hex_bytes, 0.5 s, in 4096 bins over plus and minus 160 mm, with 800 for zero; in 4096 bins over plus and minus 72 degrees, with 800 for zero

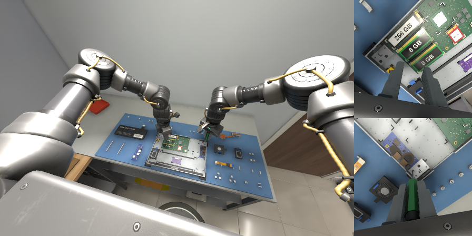R 176 579 377, 0 100 0, -74 0 68, 16. L -68 597 395, 0 100 0, 37 0 -93, 30. Base. Head 14 48. Camera 696, 0 74 67, 100 0 0

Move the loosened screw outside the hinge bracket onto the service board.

8047FC742802801A3AFFF800800800800800800B9D800800800800800
